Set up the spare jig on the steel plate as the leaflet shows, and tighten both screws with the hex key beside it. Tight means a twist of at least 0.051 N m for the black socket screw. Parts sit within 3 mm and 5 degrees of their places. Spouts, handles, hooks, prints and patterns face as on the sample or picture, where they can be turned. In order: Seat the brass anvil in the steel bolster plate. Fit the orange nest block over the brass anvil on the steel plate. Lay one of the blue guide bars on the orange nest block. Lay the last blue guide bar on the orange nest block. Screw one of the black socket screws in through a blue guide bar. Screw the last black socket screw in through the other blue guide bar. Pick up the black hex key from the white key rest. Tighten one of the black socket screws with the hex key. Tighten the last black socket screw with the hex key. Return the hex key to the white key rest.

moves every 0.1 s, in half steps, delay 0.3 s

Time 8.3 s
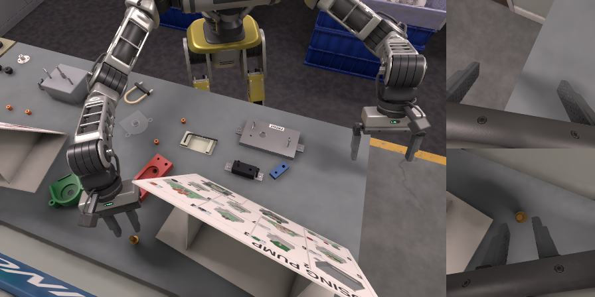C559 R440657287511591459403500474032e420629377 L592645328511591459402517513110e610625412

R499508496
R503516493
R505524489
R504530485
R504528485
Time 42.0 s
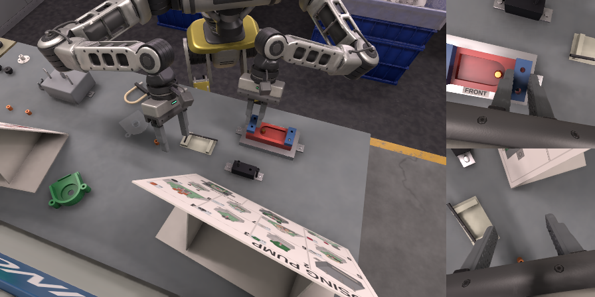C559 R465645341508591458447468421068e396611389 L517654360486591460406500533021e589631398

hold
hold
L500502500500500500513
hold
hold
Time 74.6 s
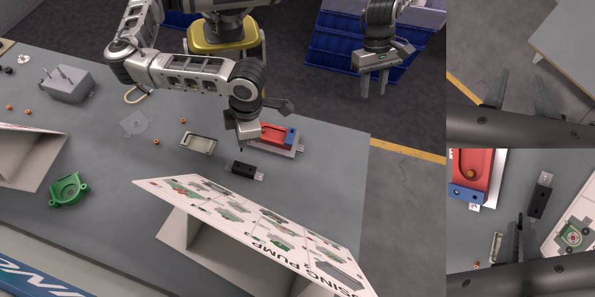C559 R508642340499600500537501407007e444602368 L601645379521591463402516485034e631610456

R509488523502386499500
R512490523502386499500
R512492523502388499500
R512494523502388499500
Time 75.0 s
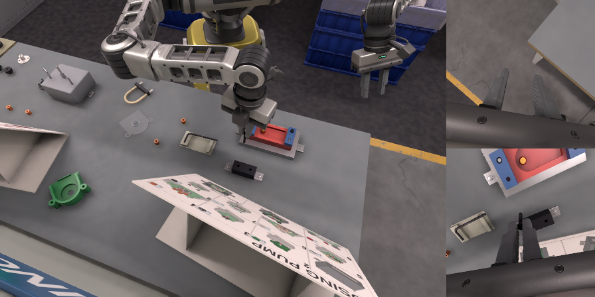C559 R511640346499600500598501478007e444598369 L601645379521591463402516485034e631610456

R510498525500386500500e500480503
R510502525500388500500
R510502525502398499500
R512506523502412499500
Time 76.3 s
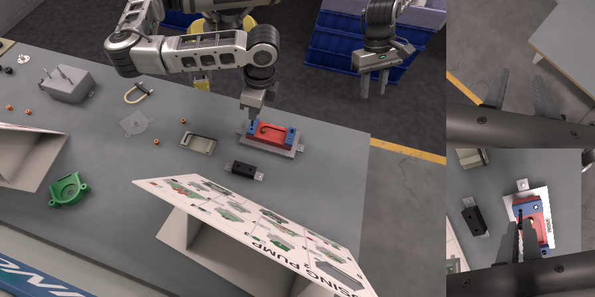C559 R516640357500600500534500594007e446598369 L601645379521591463402516485034e631610456

R499520498499488498500
R500524500500492500500
R501530502
R500534500500498500500
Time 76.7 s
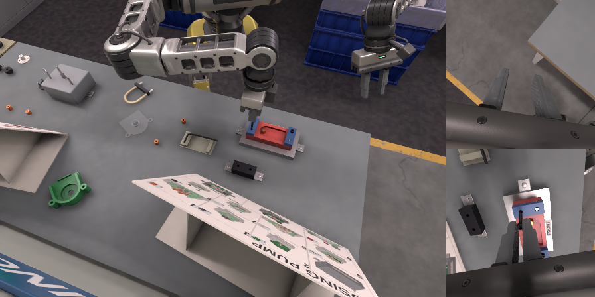C559 R515643357500600500527500596007e445599368 L601645379521591463402516485034e631610456

R500536500
R500532500
R500524500
R500518500
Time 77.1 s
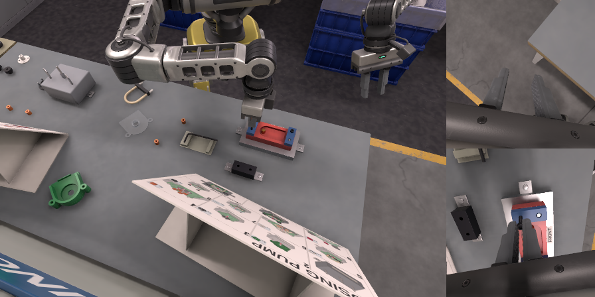C559 R516650357500600500525500597007e445603368 L601645379521591463402516485034e631610456

R500510500
hold
hold
R500506500500532500500
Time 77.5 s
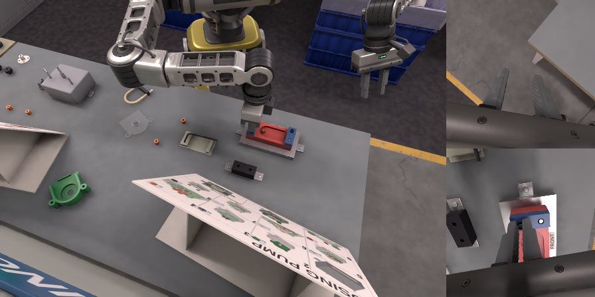C559 R516653357500600500525500597007e444605368 L601645379521591463402516485034e631610456

R500506500500566500500
R500506500500594500500
R500506500500612500500
R500504500500618500500
R500504500500620500500
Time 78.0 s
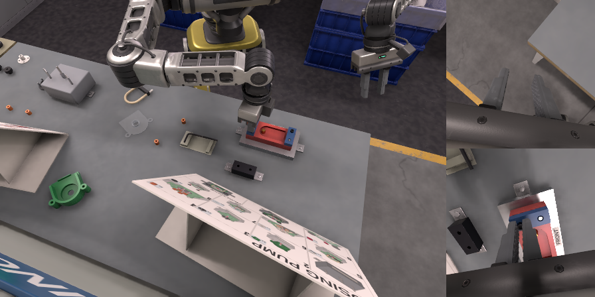C559 R516653357500600499563500578007e444605368 L601645379521591463402516485034e631610456

R500504500500622500500
R500504500500622500500
R500504500502622499500
R500504500502622499500
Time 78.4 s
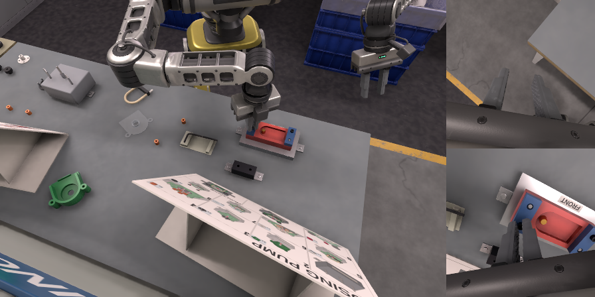C559 R516653357500600499600500500007e445605368 L601645379521591463402516485034e631610456

R500504500500620500500e500496500
R500504500500620500500
R500504500500622500500
R500504500500622500500
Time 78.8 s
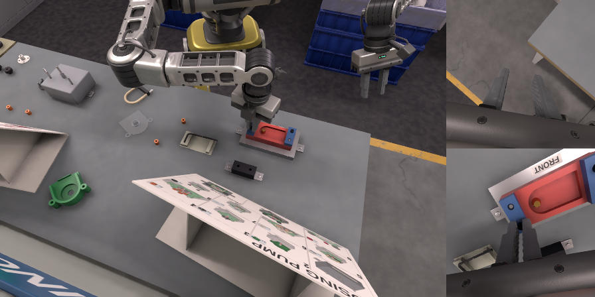C559 R516653357500600500571500429007e445604368 L601645379521591463402516485034e631610456

R500504500500622500500
R500504500500622500500
R500504500500622500500
R500504500500620500500e498490501
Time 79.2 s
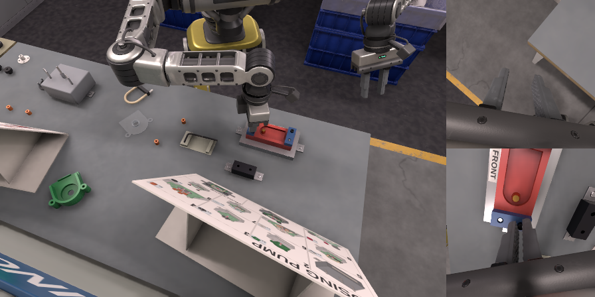C559 R516653357500600500489500401007e445604368 L601645379521591463402516485034e631610457

R500504500500620500500
R500504500500622500500
R500504500500622500500
R500504500500622500500
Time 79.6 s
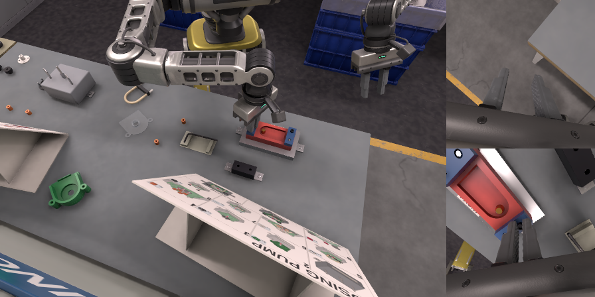C559 R516653357500600500416500446007e445602368 L601645379521591463402516485034e631611456

R500504500500622500500
R500504500500620500500
R500504500502620499500
R500504500502618499500
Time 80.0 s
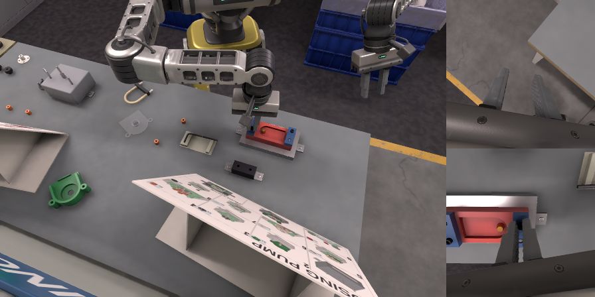C559 R516653357500600500406500533007e444602368 L601645379521591463402516485034e631611456

R500504500500604500500
R500504500500582500500
R500504500500548500500
hold
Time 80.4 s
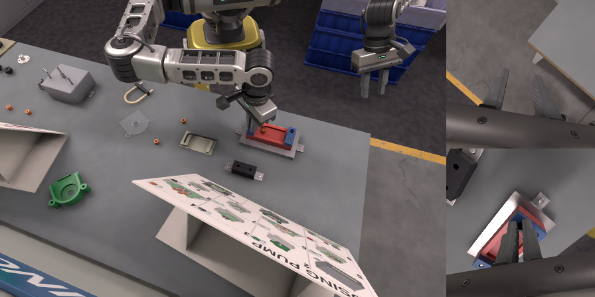C559 R516654357501600500472500596007e444601368 L601645379521591463402516485034e631611456

hold
hold
R500504500500500500510
hold
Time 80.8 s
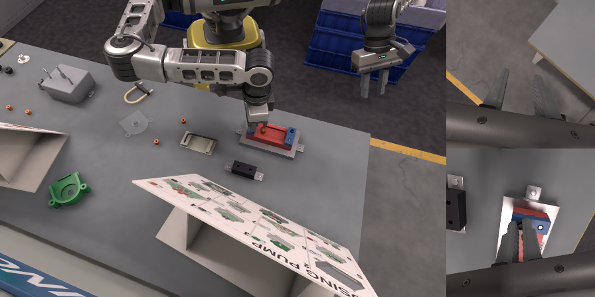C559 R516654357501600500492500600007e444601368 L601645379521591463402516485034e631611456

hold
R500500500
R500498500500484500500
R500498500500454500500
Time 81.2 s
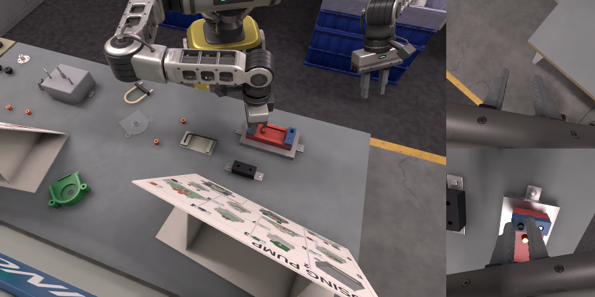C559 R516654357500600500492500600017e444601368 L601645379521591463402516485034e631611456

R500500500500422500500
R500500500500398500500
R499500498500384500500
R500500500500380500500
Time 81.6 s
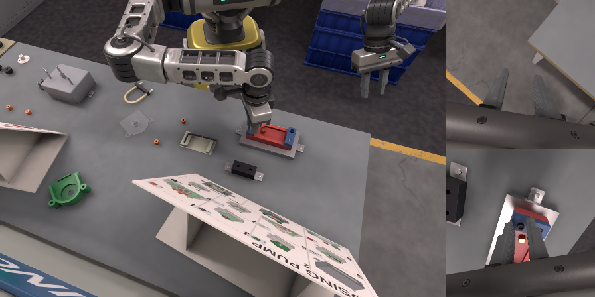C559 R516654357500600500452500588017e444601368 L601645379521591463402516485034e631611456

R500500500500380500500
R502500499500380500500
R502500499500380500500
R500500500500380500500
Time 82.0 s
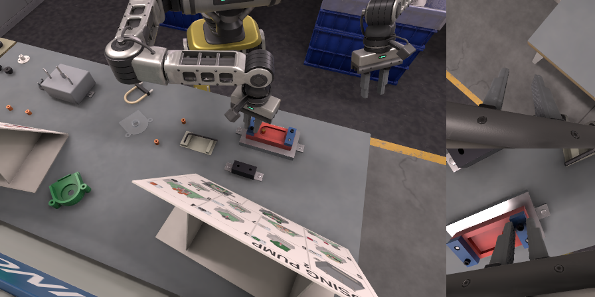C559 R516654357500600500404500529017e444602368 L601645379521591463402516485034e631611456

R500500500500380500500
R500500500500380500500
R500500500499380498500
R500500500499380498500
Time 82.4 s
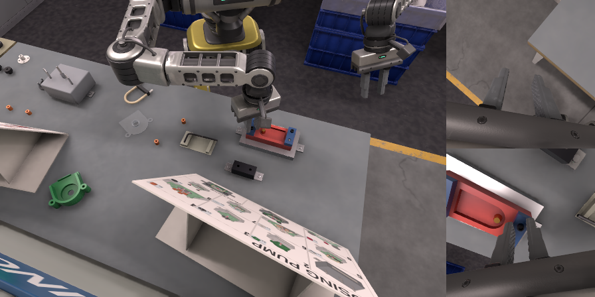C559 R516654357499600500425500434017e445603368 L601645379521591463402516485034e631611456

R500500500500380500500
R500500500500380500500
R500500500500380500500
R500500500500380500500
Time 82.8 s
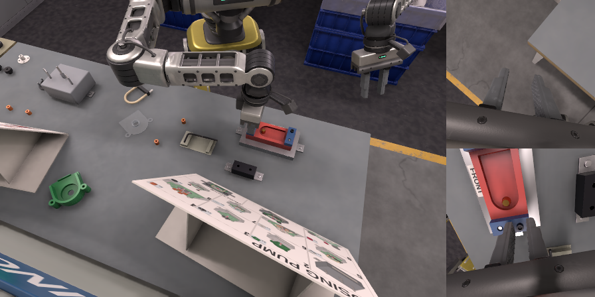C559 R516654357500600500493500400017e445604368 L601645379521591463402516485034e631611456

R501500502500380500500
R501502502500380500500
R500502500500380500500
R500500500500380500500e500494500
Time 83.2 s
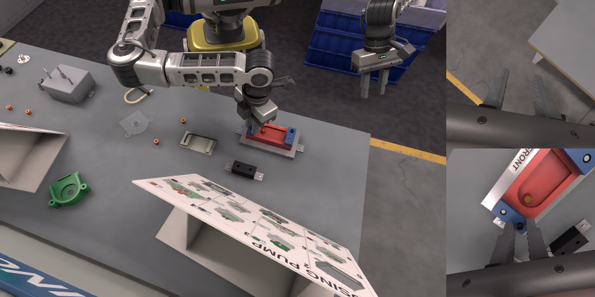C559 R516654357500600500574500432017e445605368 L601645379521591463402516485034e631611456

R500498500500380500500
R500500500500380500500
R498502501500380500500
R499500498500380500500
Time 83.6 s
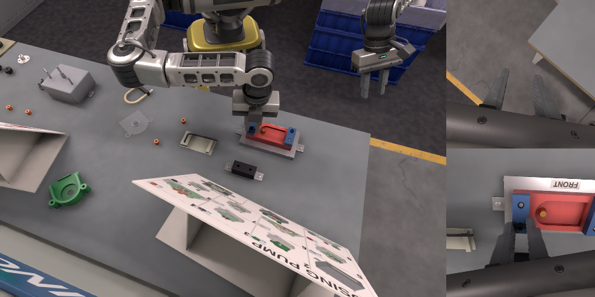C559 R516654357500600500599500516017e445604368 L601645379521591463402516485034e631610456

R500498500500390500500
R500500500500408500500
R500500500500436500483
R500500500500470500500
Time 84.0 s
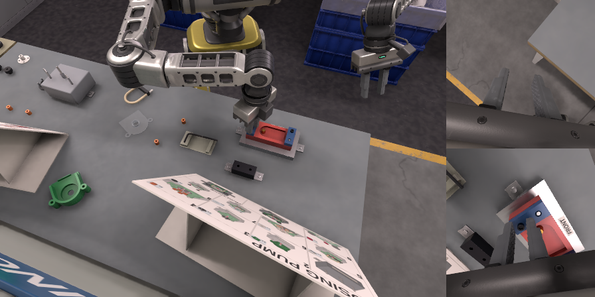C559 R516654357501600500545500590017e444605368 L601645379521591463402516485034e631610456

hold
hold
R500500500498518501500
R500500500498548501500
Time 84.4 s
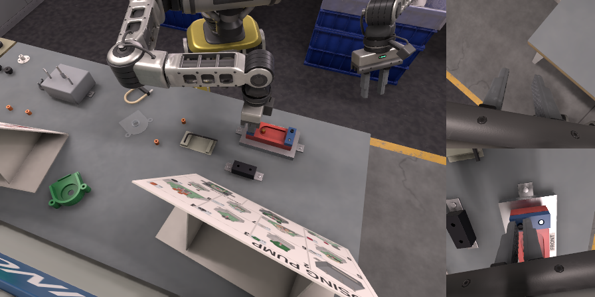C559 R516654357501600500525500597008e444605368 L601645379521591463402516485034e631610456

R500500500500578500500
R500500500500602500500
R500500500500616500500
R500500500500620500500
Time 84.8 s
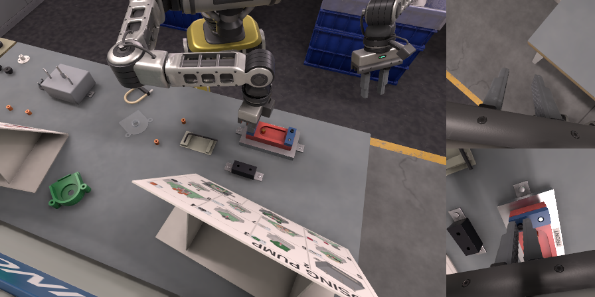C559 R516654357500600500555500584008e445605368 L601645379521591463402516485034e631610456

R500500500500620500500
R500500500500620500500
R500500500500620500500
R500500500500620500500
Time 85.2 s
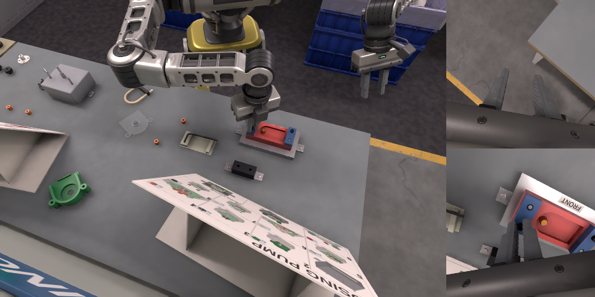C559 R516654357500600500599500511008e445605368 L601645379521591463402516485034e631610456

R500500500500620500500
R500500500500620500500
R500500500500620500500
R500500500500620500500
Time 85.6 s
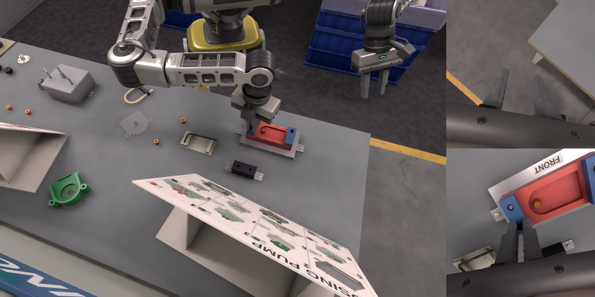C559 R516654357500600500571500429008e445605368 L601645379521591463402516485034e631610456

R500500500500620500500e500492500
R500500500500620500500
R500500500500620500500
R500500500500620500500
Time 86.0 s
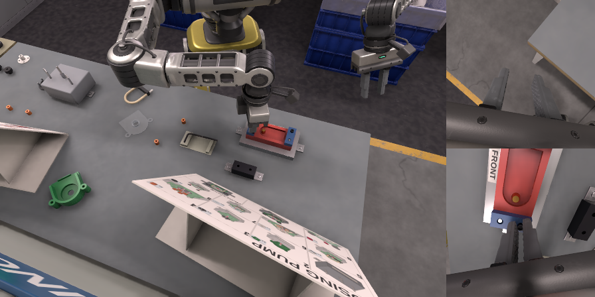C559 R516654357500600500489500401008e445604368 L601645379521591463402516485034e631610456

R500500500500620500500
R500500500500620500500
R500500500500620500500
R500500500500620500500
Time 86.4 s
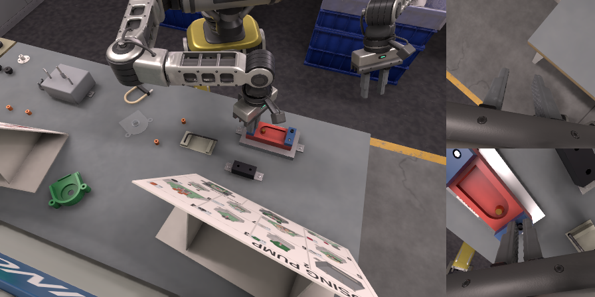C559 R516654357500600500415500447008e445603368 L601645379521591463402516485034e631609457

R500500500500620500500
R500500500500620500500
R500500500500620500500e498488501
R500500500500620500500
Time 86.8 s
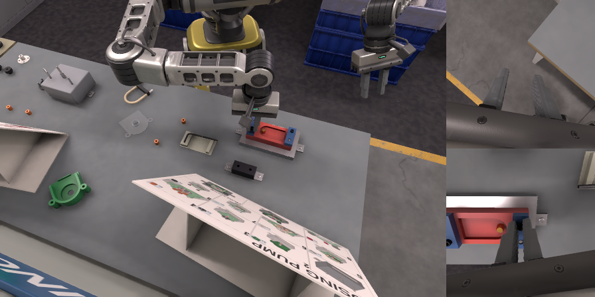C559 R516654357500600500406500533008e444603368 L601645379521591463402516485034e631609457

R500500500500610500500
R500500500500592500500
R500500500500564500500
R500500500500530500500
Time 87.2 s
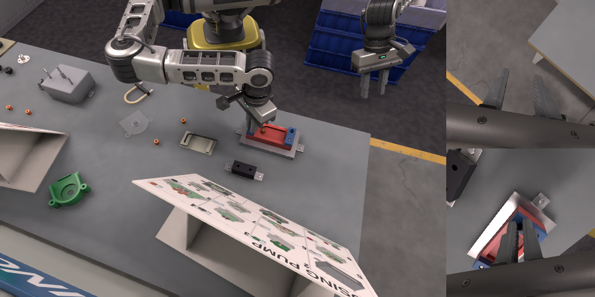C559 R516654357500600500464500593008e444601368 L601645379521591463402516485034e631610456

hold
hold
R500500500500500500510
R500500500500500500508
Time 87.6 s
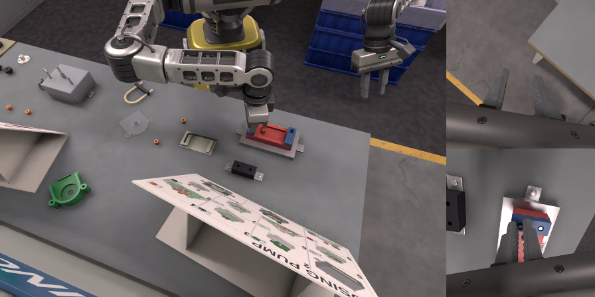C559 R516654357500600500493500600008e444601368 L601645379521591463402516485034e631610456

hold
hold
R500500500500494500500
R500500500500468500500
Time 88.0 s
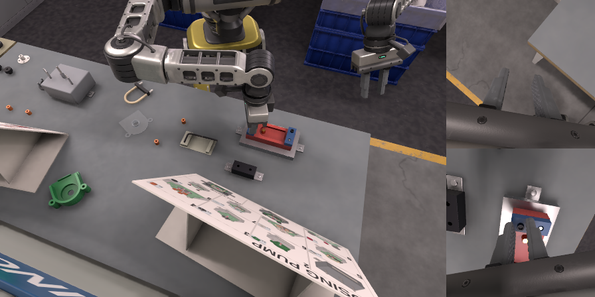C559 R516654357500600500493500600016e444601368 L601645379521591463402516485034e631610456

R500500500500438500500
R500500500500410500500
R499500498500392500500
R500500500500382500500
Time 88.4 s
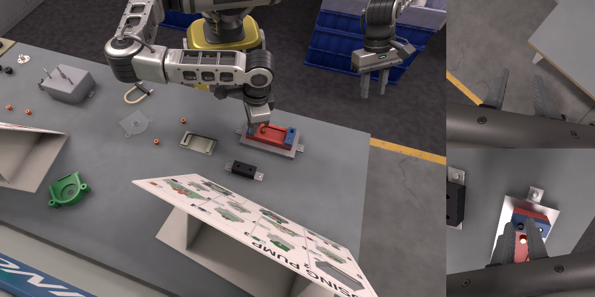C559 R516654357500600500461500592016e444601368 L601645379521591463402516485034e631610456

R500500500500380500500
R500500500500380500500
R500500500500380500500
R500500500500380500500
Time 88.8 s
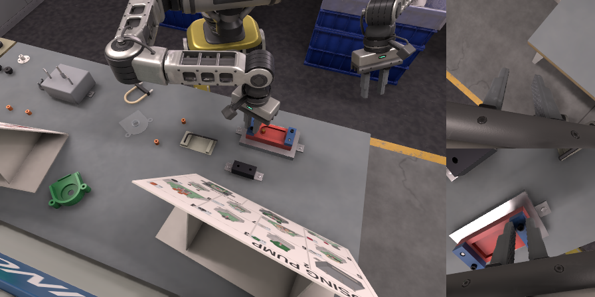C559 R516654357500600500404500530016e444602368 L601645379521591463402516485034e631610456

R500500500500380500500
R500500500500380500500
R502500499500380500500
R502500499500380500500
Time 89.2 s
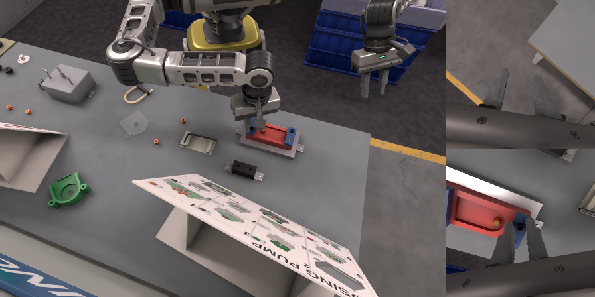C559 R516654357500600500411500453016e444603368 L601645379521591463402516485034e631610456

R500500500500380500500
R500500503500380500500
R501500502500380500500
R500502500500380500500
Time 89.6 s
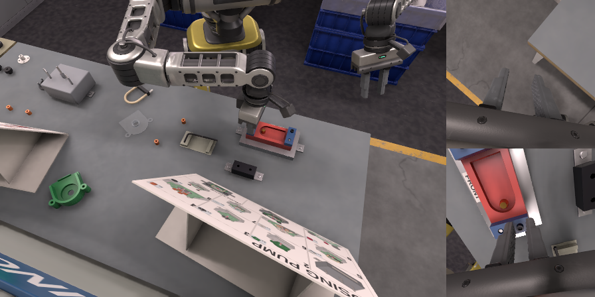C559 R516654357500600500481500402016e445604368 L601645379521591463402516485034e631610456

R500502500500380500500
R500500500500380500500
R500498500500380500500
R500500500500380500500
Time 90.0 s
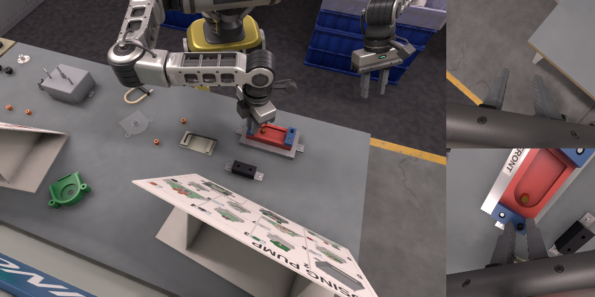C559 R516654357500600499565500424016e445605368 L601645379521591463402516485034e631610456

R500500500500380500500
R500500500500380500500
R500500500500380500500
R499500498500380500500
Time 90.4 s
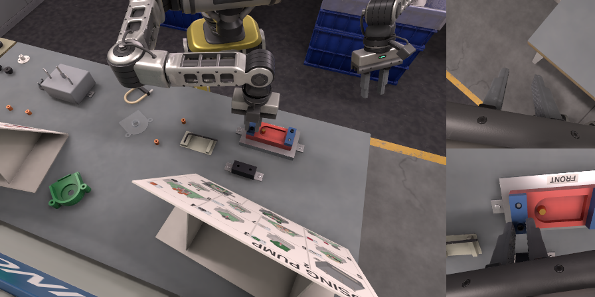C559 R516654357500600499600500503016e445605368 L601645379521591463402516485034e631610456

R499500498500384500500
R500500500500400500500
R500500500500420500483
R500500500500454500500
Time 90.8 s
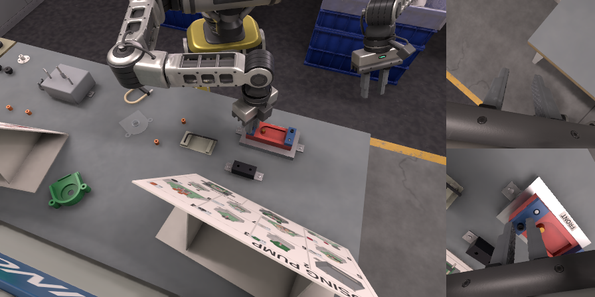C559 R516654357501600500560500580016e444606368 L601645379521591463402516485034e631610456

hold
hold
R500500500498506501500
R500500500500530500500
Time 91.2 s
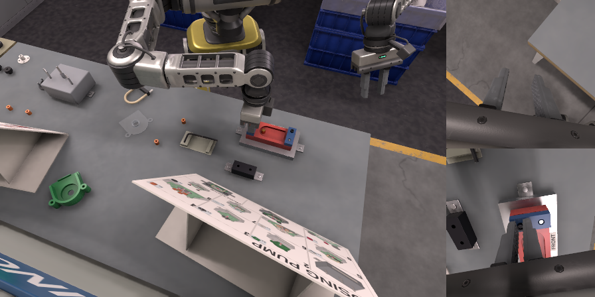C559 R516654357501600500527500596008e444606368 L601645379521591463402516485034e631610456

R500500500500560500500
R500500500500590500500
R500500500501610502500
R500500500501618502500
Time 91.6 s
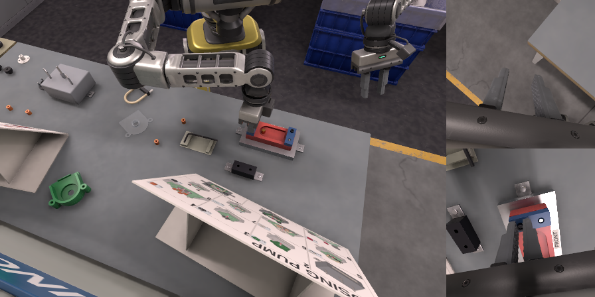C559 R516654357501600500548500588008e444606368 L601645379521591463402516485034e631610456

R500500500500620500500
R500500500500620500500e496492501
R500500500500620500500
R500500500500620500500
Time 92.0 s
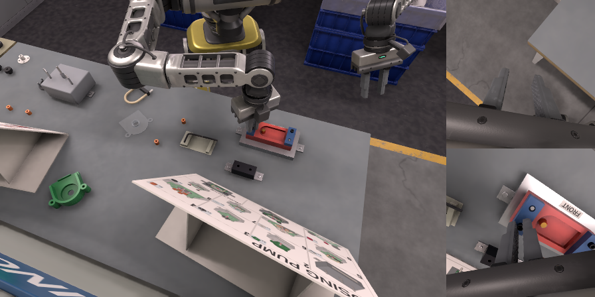C559 R516654357500600500599500510008e445606368 L601645379521591463402516485034e631610456

R500500500500620500500
R500500500500620500500
R500500500500620500500
R500500500500620500500
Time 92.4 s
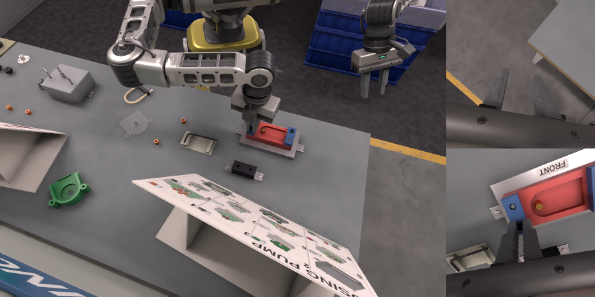C559 R516654357500600500578500437008e445604368 L601645379521591463402516485034e631610457

R500500500500620500500
R500500500500620500500
R500500500500620500500
R500500500500620500500
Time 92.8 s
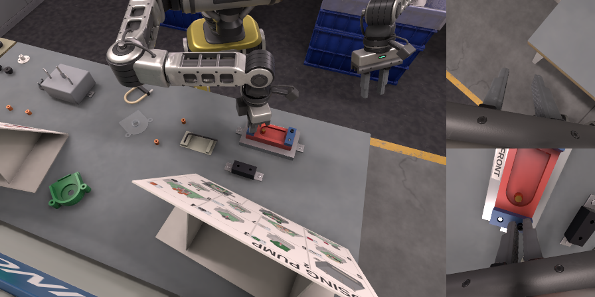C559 R516654357500600500499500400008e444604368 L601645379521591463402516485034e631610457

R500500500500620500500
R500500500500620500500
R500500500500620500500
R500500500500620500500
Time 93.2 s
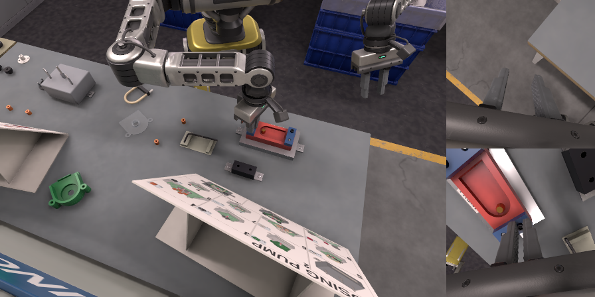C559 R516654357500600500415500447008e444604368 L601645379521591463402516485034e631610457

R500500500500620500500e500494500
R500500500500620500500
R500500500500620500500
R500500500500620500500
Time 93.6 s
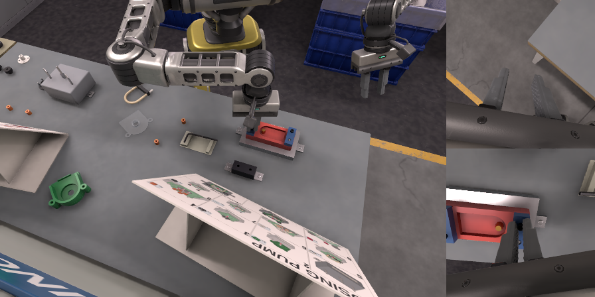C559 R516654357500600500403500523008e444603368 L601645379521591463402516485034e631610457

R500500500500616500500
R500500500500600500500
R500500500500578500500
R500500500500544500500
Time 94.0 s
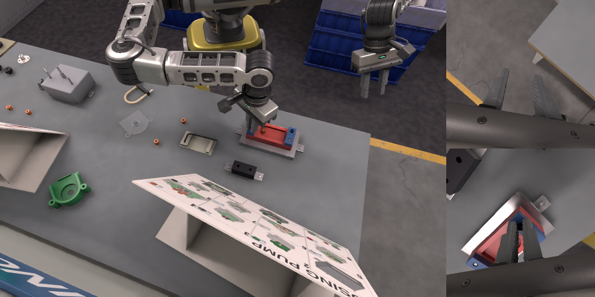C559 R516654357500600500465500594008e444603368 L601645379521591463402516485034e631609457

R500500500500516500500
hold
hold
R500500500500500500514
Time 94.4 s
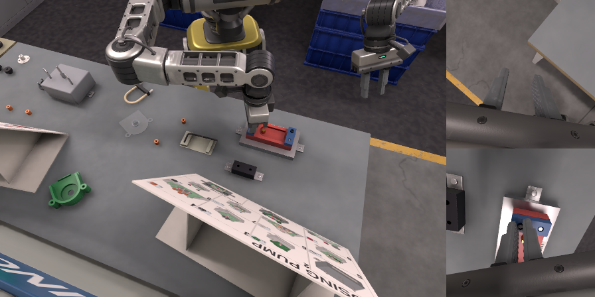C559 R516654357500600500492500600008e445602368 L601645379521591463402516485034e631609457

hold
hold
hold
R500498500
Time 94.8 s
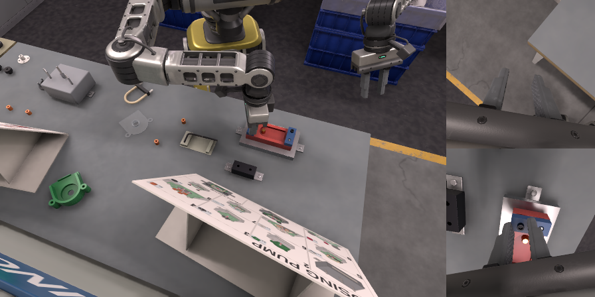C559 R516654357500600500492500600022e445602368 L601645379521591463402516485034e631609457

R500488500500498500500
R497476500500490500500
R493474500498466501500
R488478501495440503500
R486486500495426503500
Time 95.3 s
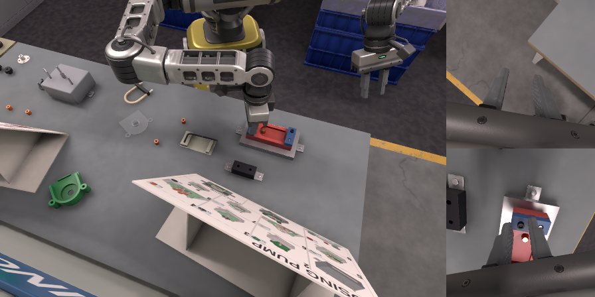C559 R516652357500600500489500599022e444601368 L601645379521591463402516485034e631609457

R486492500495422503500
R484498502495422506500
R484500502496422508500
R484502502496422508500e485490503
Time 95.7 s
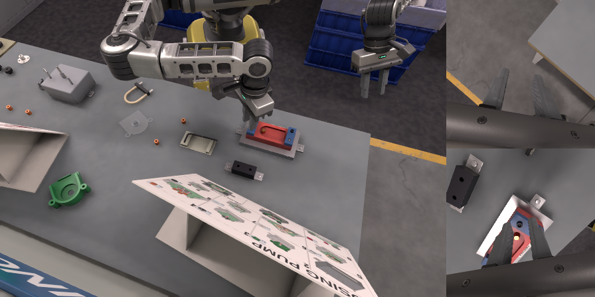C559 R513649357499600496442503581022e442599369 L601645379521591463402516485034e631609457

R482504503496422508500
R482502503495422511500
R484504502496422512492
R482504503498422511500
